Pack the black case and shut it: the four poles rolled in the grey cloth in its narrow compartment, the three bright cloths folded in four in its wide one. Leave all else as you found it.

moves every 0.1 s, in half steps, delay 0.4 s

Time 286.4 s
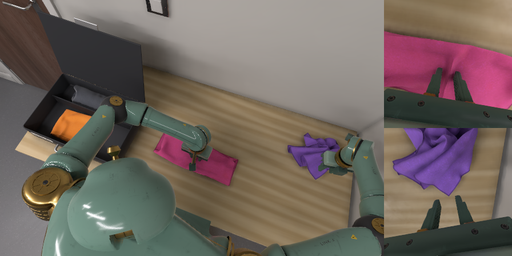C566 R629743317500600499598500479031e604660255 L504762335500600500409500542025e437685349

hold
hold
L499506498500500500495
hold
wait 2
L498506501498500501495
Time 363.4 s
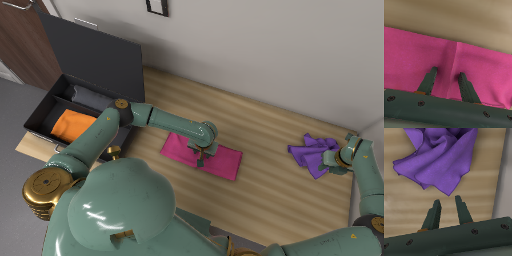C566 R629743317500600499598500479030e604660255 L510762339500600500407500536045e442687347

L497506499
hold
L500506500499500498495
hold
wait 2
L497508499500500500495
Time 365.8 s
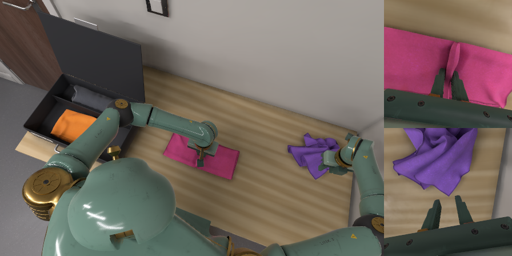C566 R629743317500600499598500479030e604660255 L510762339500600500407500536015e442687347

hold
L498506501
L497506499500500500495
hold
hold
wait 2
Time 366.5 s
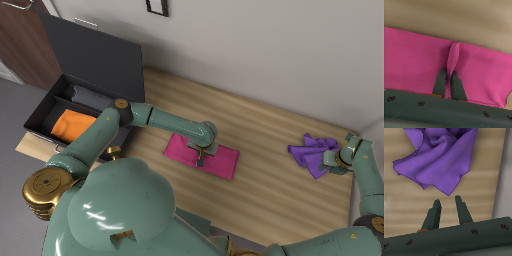C566 R629743317500600499598500479030e604660255 L510762339500600500407500536009e441687347

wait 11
L498496501
L497490499
L497476499
L497460499
L498450501
L500448500501500502500
L497450499
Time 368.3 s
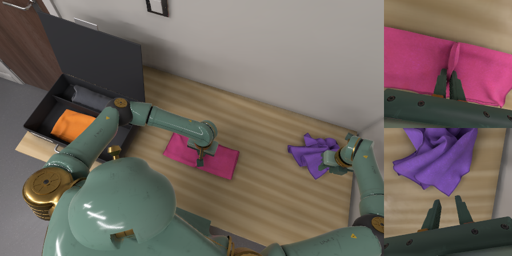C566 R629743318500600499598500479030e604660255 L510760339500600500407500536008e441686348

L497450499
L496448499
L495448497
L492450496
L490452495
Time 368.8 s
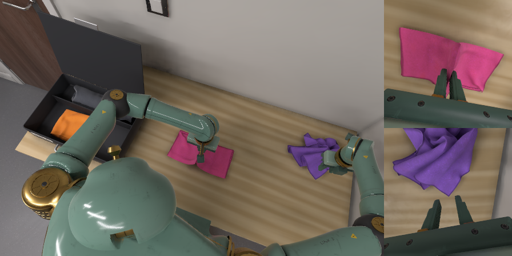C566 R629743317500600499598500479030e604660255 L510745339500600501407500536008e440676351

L487452494
L485450494
L484452497
L482456496
L475462496
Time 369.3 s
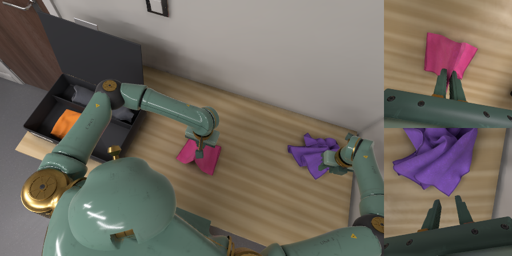C566 R629743317500600499598500479030e604660255 L508733338500600501407500536008e439668353

L470470498
L463476498498500501500
L457482498497500499500e456496508
L453486497
L451490498499500498500
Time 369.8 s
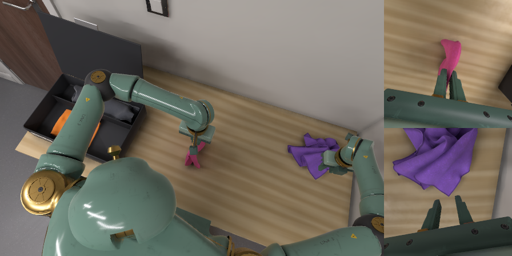C566 R629743317500600499598500479030e604660255 L503721337500600500407500536008e434659355

L451490498
L449490498499500498500
L449490498
L451490498497500499500
L451490498
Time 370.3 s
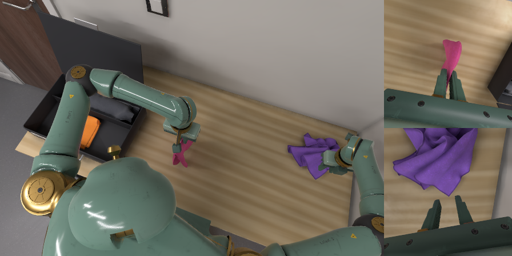C566 R629743318500600499598500479030e604660255 L490717336502600499407502536008e422656357

L449492500
L450496502499500498500
L450498502
L448500503499500498500e442512486
L449502504
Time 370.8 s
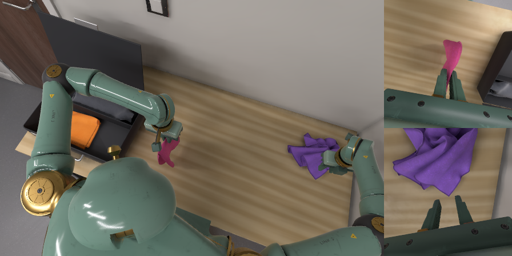C566 R629743317500600499598500479030e604660255 L475714336504600498407504536008e404654356

L451504506499500498500
L451504506
L449502504497500499500
L449502504
L451504506499500498500
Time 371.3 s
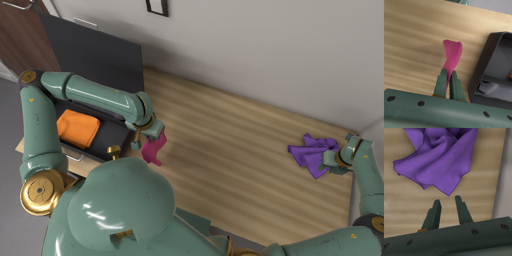C566 R629743317500600499598500479030e604660255 L463714337506600498407507536008e390656353

L455504504499500498500
L467502503
L480500503
L490500501500500500500
hold
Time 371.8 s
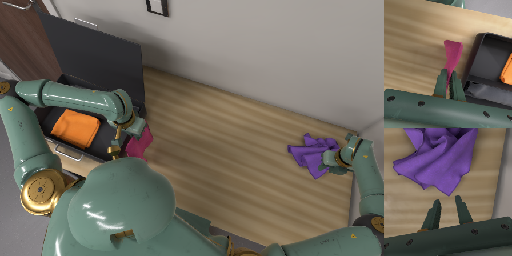C566 R629743317500600499598500479030e604660255 L449715338509600497407509536008e374659345

hold
hold
hold
hold
hold
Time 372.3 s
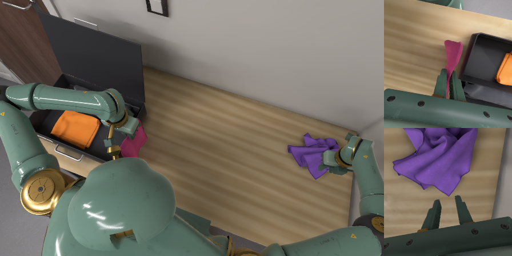C566 R629743317500600499598500479030e604660255 L445715339509600496407510536008e368659341

hold
hold
hold
L496502499
L491506503499500498500
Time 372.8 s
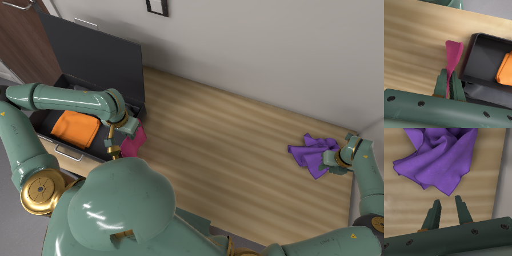C566 R629743317500600499598500479030e604660255 L445715339509600496407510536008e368659341

L481510506
L473514509499500496500
L470516510
L468516511499500496500
L468516511
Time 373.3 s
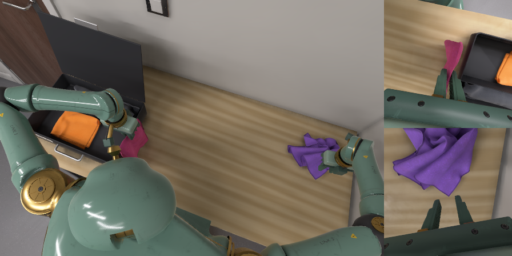C566 R629743317500600499598500479030e604660255 L444716339510599496407511536008e367660340

L470516510499498496500
L470518510
L470518510499500496500
L470518510
L470518510499500496500
